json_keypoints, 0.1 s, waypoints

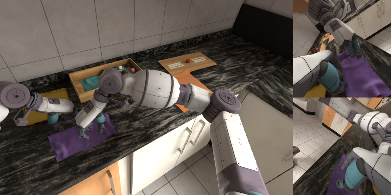R 660 -31 53, -1 0 -100, -13 99 0, 21, tips 21 29 153, 22 87 155, 8 54 93. L 748 51 54, 0 0 -100, -13 99 0, 22, tips 21 -28 153, 22 -87 155, 9 -55 93. Base. Camera 226 -8 662, 61 -38 -70, -47 -88 7
{"right": {"points": [661.2, -30.7, 173.3, 663.0, -51.7, 53.3, 657.7, -10.7, 53.2], "thumb": [21.3, 28.8, 153.4], "index": [22.3, 87.1, 154.8], "middle": [8.4, 54.0, 92.5]}, "left": {"points": [748.2, 50.9, 174.1, 745.7, 71.9, 54.1, 751.2, 30.1, 54.1], "thumb": [21.3, -28.5, 152.9], "index": [22.4, -87.5, 154.6], "middle": [8.7, -54.5, 92.9]}, "base": [0.0, 0.0, 0.000]}

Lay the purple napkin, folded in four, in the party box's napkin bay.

{"right": {"points": [659.2, -11.7, 163.5, 661.3, -32.3, 43.5, 656.4, 8.8, 43.5], "thumb": [21.4, 28.4, 153.7], "index": [22.1, 87.2, 154.9], "middle": [8.0, 54.5, 92.2]}, "left": {"points": [752.9, 24.9, 163.9, 750.9, 46.3, 44.0, 757.3, 4.4, 43.9], "thumb": [21.5, -28.5, 152.9], "index": [21.7, -87.6, 154.4], "middle": [8.7, -54.5, 92.7]}, "base": [0.2, -0.4, 0.000]}
